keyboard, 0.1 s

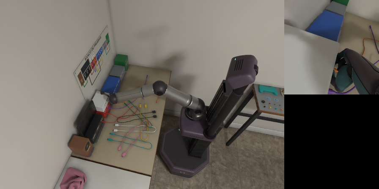R -265 1189 863, -38 92 -3, 30 16 94, 0, tips 15 37 106, 18 56 109, 7 45 63, -10 43 56, -22 42 51. Base. Camera 1220, 0 78 63, 100 0 0

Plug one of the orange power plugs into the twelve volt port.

-
